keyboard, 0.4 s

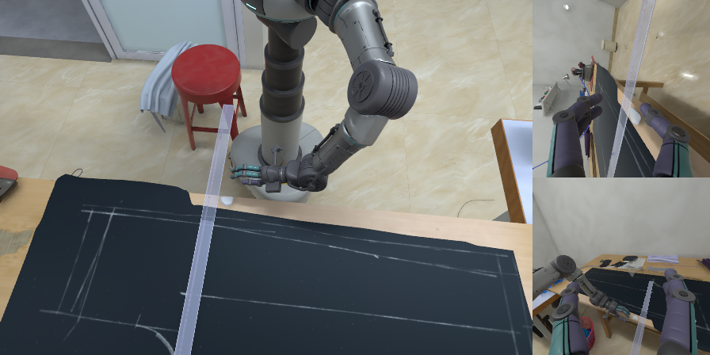R -145 373 554, 32 7 -94, -95 3 -32, 83, tips 0 -50 96, 8 49 97, -8 49 97. L -65 721 371, -91 39 13, 40 92 4, 39, tips 0 25 96, 8 -24 97, -8 -24 97. Camera 769, -1 89 46, 100 1 0

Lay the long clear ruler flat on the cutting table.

L> d2 f8 k2 e5 l1 x1
